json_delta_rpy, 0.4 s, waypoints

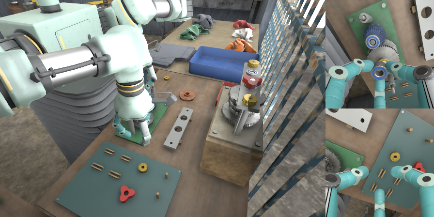R 435 -203 127, 0 0 -100, -12 -99 0, 42, tips 0 -29 147, 25 15 147, -26 15 147. L 358 -37 158, 0 1 -100, 99 12 0, 22, tips 0 19 145, 17 -10 146, -16 -9 146. Base. Camera 620 -465 494, -29 69 -66, 93 37 -2

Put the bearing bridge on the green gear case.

{"right": {"position": {"x": 19.9, "y": -37.5, "z": -66.0}, "rotation": {"roll": -0.1, "pitch": 0.0, "yaw": 34.9}, "thumb": {"thumb_x": 0.0, "thumb_y": 0.5, "thumb_z": -0.1}, "index": {"index_x": 0.0, "index_y": 0.1, "index_z": -0.1}, "middle": {"middle_x": -0.2, "middle_y": 0.8, "middle_z": 0.2}}, "left": {"position": {"x": -0.4, "y": -23.4, "z": -4.3}, "rotation": {"roll": -0.4, "pitch": 0.2, "yaw": 0.0}, "grip": 0.06, "thumb": {"thumb_x": 0.0, "thumb_y": -13.2, "thumb_z": -6.1}, "index": {"index_x": -16.1, "index_y": 9.8, "index_z": -9.1}, "middle": {"middle_x": 16.0, "middle_y": 9.9, "middle_z": -9.0}}, "base": {"forward": 0.3, "left": -0.2, "turn_left": 0.0}}
